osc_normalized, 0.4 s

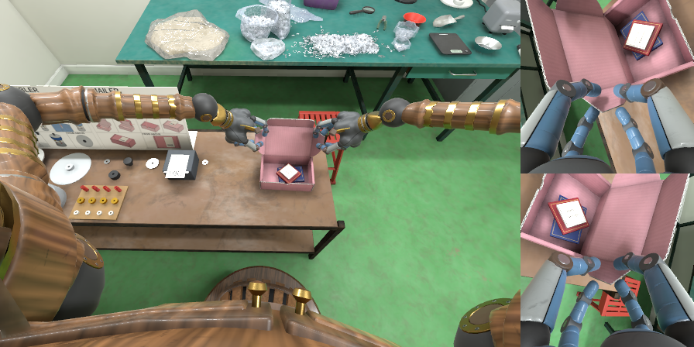R 708 -150 167, 25 55 -80, 96 -25 13, 41, tips 0 -29 178, 28 0 179, 1 32 178, -35 0 178. L 683 103 166, 35 -51 -79, -90 -42 -13, 40, tips 0 28 179, 28 1 179, 1 -32 179, -34 0 178. Base. Camera 105 10 855, 51 7 -86, 14 -99 0

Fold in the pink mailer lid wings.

[-0.048, -0.159, 0.045, 0.181, 0.040, 0.284, 0.54, 0.000, 0.000, 0.000, 0.006, 0.000, 0.003, 0.000, 0.000, 0.000, 0.022, 0.000, 0.002, -0.074, 0.148, 0.036, -0.203, -0.060, -0.239, 0.53, 0.000, 0.008, 0.002, 0.011, -0.006, 0.002, -0.002, -0.009, 0.002, 0.006, 0.002, 0.004, 0.000, 0.000, 0.000]
